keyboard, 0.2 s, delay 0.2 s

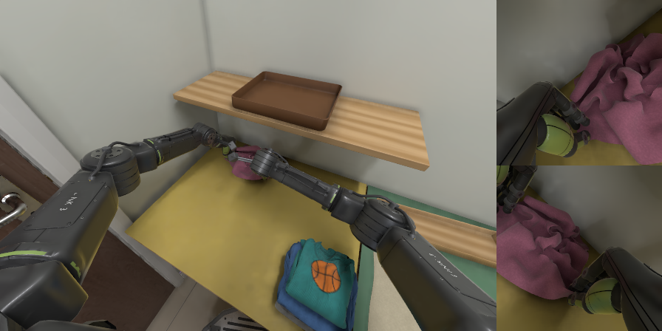R 67 547 489, 3 99 10, 30 -10 95, 0, tips 15 38 126, 22 52 126, 4 51 127, -13 47 121, -28 49 109. L -80 560 611, 3 100 6, -49 7 -87, 6, tips 14 -35 124, 22 -55 127, 4 -57 126, -13 -57 121, -28 -59 109. Base. Head 8 45. Camera 583, 0 71 70, 100 0 0

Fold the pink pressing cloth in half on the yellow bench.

L> f3 z5 thumb 1 -1 0
